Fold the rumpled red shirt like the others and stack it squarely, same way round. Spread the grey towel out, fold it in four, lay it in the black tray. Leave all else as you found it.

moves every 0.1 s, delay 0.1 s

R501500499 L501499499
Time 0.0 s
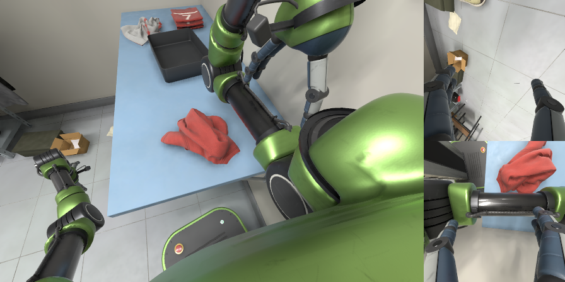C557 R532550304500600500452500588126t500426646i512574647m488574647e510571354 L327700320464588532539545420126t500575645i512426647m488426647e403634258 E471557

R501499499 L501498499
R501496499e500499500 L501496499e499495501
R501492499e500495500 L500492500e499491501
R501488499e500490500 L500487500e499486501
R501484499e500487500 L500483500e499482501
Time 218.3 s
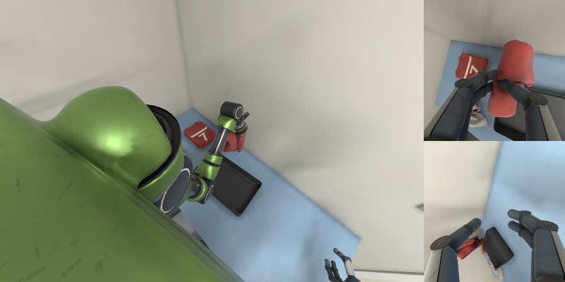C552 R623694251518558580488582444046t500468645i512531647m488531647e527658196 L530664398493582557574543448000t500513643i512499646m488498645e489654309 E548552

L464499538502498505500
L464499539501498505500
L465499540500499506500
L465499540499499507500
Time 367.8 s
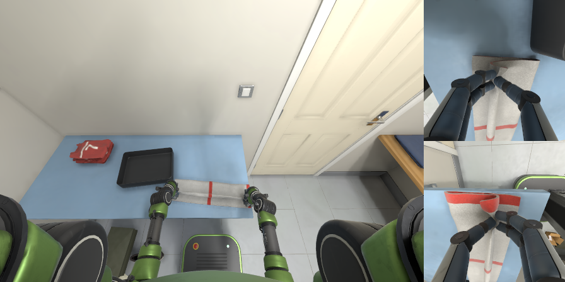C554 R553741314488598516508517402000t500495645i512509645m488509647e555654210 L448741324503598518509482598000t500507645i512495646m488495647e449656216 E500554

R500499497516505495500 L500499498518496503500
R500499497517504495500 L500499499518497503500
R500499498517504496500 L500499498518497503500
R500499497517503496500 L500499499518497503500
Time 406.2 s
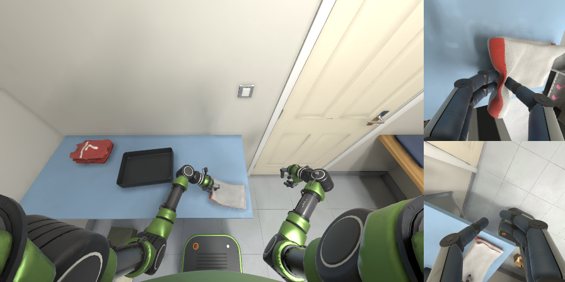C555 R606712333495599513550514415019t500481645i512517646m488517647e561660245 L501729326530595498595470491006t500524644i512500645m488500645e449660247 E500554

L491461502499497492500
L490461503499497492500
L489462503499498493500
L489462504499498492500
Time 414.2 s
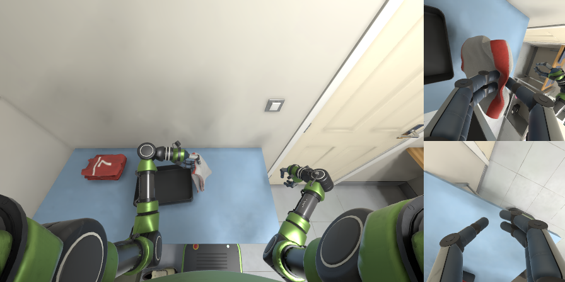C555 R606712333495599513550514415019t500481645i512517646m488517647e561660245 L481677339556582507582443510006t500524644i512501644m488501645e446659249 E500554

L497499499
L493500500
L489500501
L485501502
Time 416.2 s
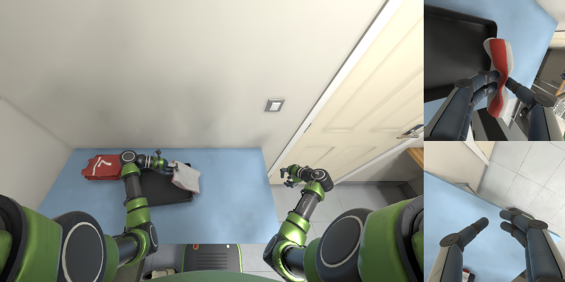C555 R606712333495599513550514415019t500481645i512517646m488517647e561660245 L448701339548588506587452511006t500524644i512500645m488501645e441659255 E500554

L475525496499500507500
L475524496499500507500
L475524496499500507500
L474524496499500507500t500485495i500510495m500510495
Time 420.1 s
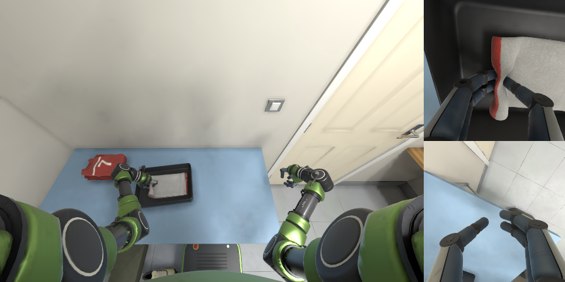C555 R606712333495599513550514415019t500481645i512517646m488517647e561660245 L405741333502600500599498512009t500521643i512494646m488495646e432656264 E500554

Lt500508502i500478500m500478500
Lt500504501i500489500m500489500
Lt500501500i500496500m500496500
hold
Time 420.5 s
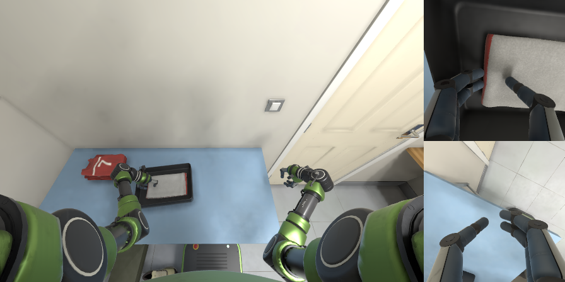C555 R606712333495599513550514415019t500481645i512517646m488517647e561660245 L405741333502600500599498512038t500528645i512473647m488473647e432656264 E500554

Li500501500
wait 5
L499499499
L497497498
L495495498500500501500
L493492498500500502500
L492489498
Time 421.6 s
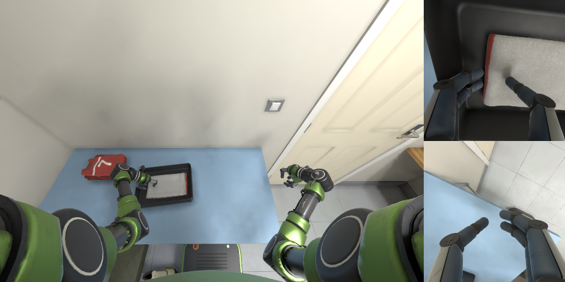C555 R606712333495599513550514415019t500481645i512517646m488517647e561660245 L404741333502600500599498512038t500528645i512473647m488473647e432656264 E500554

L492485498
L492482498500500501500
L494480498
L495479498
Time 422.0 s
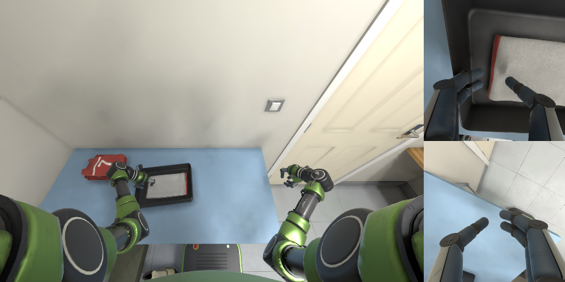C555 R606712333495599513550514415019t500481645i512517646m488517647e561660245 L401736333500600500599500512038t500528645i512473647m488473647e432656263 E500554

L498478498500500499500
L499478499500500498500
L501478499
L503478500500500498500
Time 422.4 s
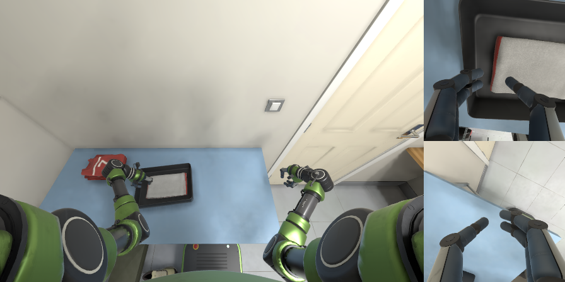C555 R606712333495599513550514415019t500481645i512517646m488517647e561660245 L400728333501600500599499512038t500528645i512473647m488473647e432656262 E500554

L505479500500500498500
L506480500500500497500
L506483500
L506486499500500498500
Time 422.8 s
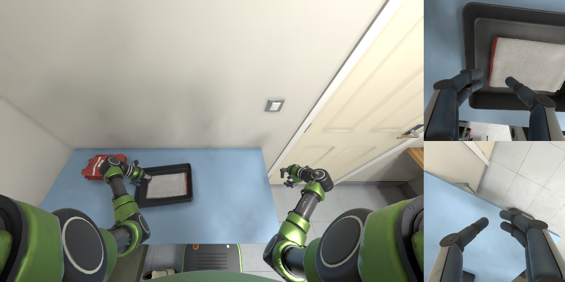C555 R606712333495599513550514415019t500481645i512517646m488517647e561660245 L402722333504600500599496512038t500528645i512473647m488473647e433657261 E500554

L505489500
L504493499500500499500
hold
L501498499
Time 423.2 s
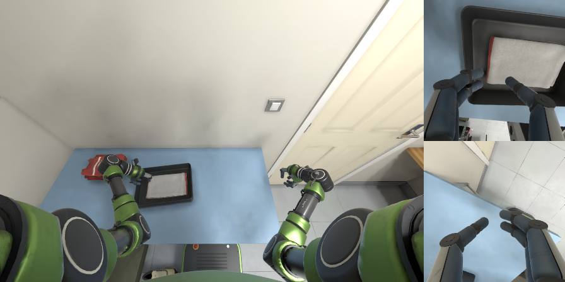C555 R606712333495599513550514415019t500481645i512517646m488517647e561660245 L403719333505600500599495512038t500528645i512473647m488473647e434657261 E500554

hold
hold
R500499498t500491500i500509500m500509500 L504496497501498499500t500509500i500491500m500492500
R500497496t500483500i500517500m500517500 L509492495501497499500t500517500i500483500m500483500
R500496494t500476500i500524500m500524500 L517487492502494498500t500524500i500476500m500476500
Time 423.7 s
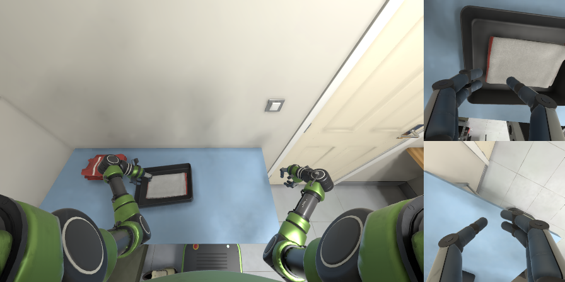C555 R606711333495599513550514415034t500473645i512525647m488525647e561660245 L405718332505600501599494514053t500536646i512466647m488466647e434657259 E500554

R500494492t500474500i500527500m500527500 L523483490502492498500
R500493491t500480500i500521500m500521500 L530479486502489498500
R500492490 L536475484503488497500
R500492489 L541474483503486497500i500498500
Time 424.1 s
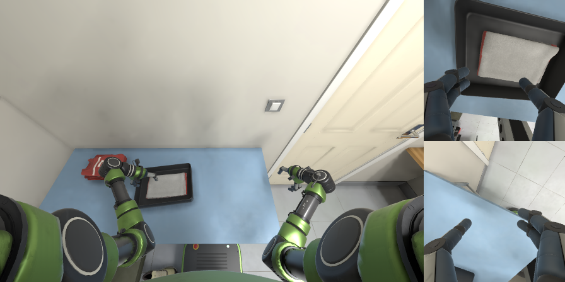C555 R606710331495599513550514415085t500448646i512550647m488550647e560660244 L411713330507600503597493522088t500553646i512448647m488448647e439658254 E500554

R500491488 L544475482504486496500
R500491488 L546477482504486496500
R500491489 L547480482504487496500
R500492489 L547482483503488496500
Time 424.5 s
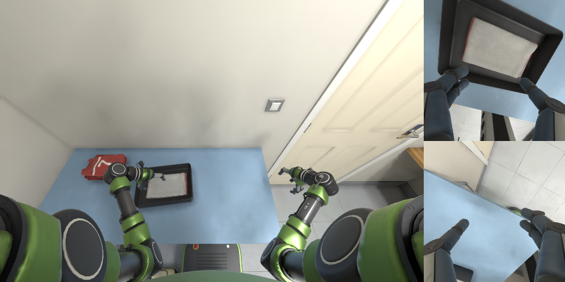C555 R606707327495599513550514415090t500446646i512553647m488553647e558660242 L427705324510599509592488538089t500554645i512447647m488448647e449660238 E500554

R500492489 L548483483502490497500
R500492489 L548484483502491497500
R500492489 L549484483502491497500
R500493489 L549485483503491497500
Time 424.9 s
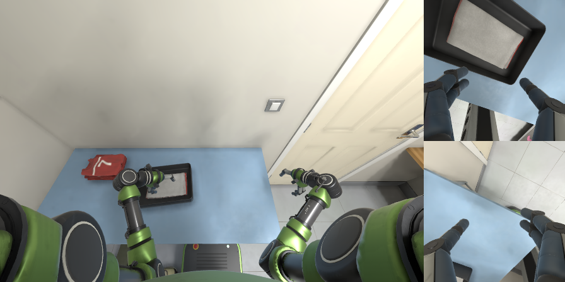C555 R606704324495599513550514415090t500446646i512553647m488553647e557660241 L443699319511599513586484548089t500554645i512447647m488448647e454658225 E500554

R500493489 L549486483503491497500
R500493489 L549487483503491497500
R499493489 L549488483502491497500
R499493489 L549489484502491497500
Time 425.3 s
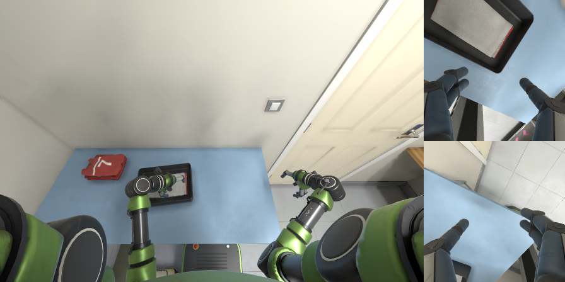C554 R606703321495599513550514415090t500446646i512553647m488553647e556660240 L457696315512598516581481555089t500554645i512447647m488448647e454656214 E500554

R499494490 L550490484503492497500
R500494491 L550491485503492497500
R499494491 L550493485503492498500
R499495492 L545495486502492498500
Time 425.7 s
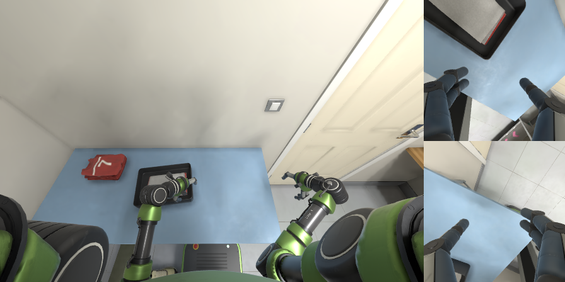C554 R606701318495599513550514415090t500446646i512553647m488553647e554660239 L473693311512597519575478562089t500554645i512447647m488448647e445652204 E500554

R499495493 L540497488502493498500
R500496494 L531498491502495498500
L524498493502497498500
R500499497 L515499496
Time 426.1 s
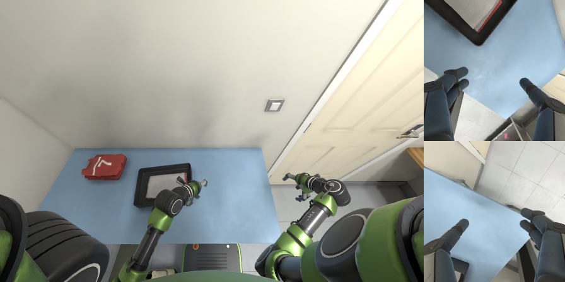C554 R606699316495599513550514415090t500446646i512553647m488553647e553660238 L487692307512597522570475567089t500554645i512447647m488448647e430651206 E500554

L508499497500499499500
hold
hold
hold
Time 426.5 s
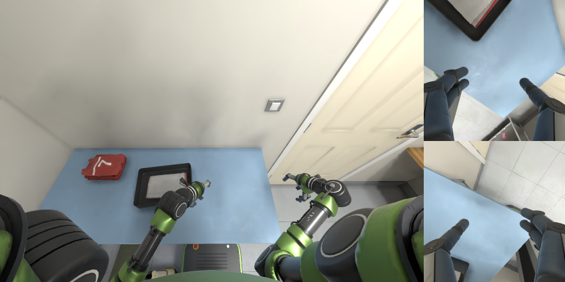C554 R606699316495599513550514415090t500446646i512553647m488553647e553660238 L489691306513597523569475568089t500554645i512447647m488448647e428651207 E500554

hold
hold
hold
hold
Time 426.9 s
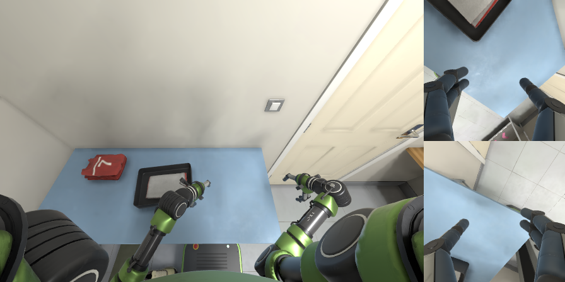C554 R606699316495599513550514415090t500446646i512553647m488553647e553660238 L489691306513597523569475568089t500554645i512447647m488448647e428651207 E500554

hold
hold
hold
hold
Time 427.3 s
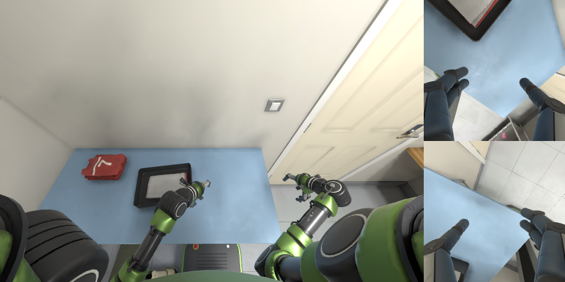C554 R606699316495599513550514415090t500446646i512553647m488553647e553660238 L489691306513597522569475568089t500554645i512447647m488448647e428651207 E500554

done
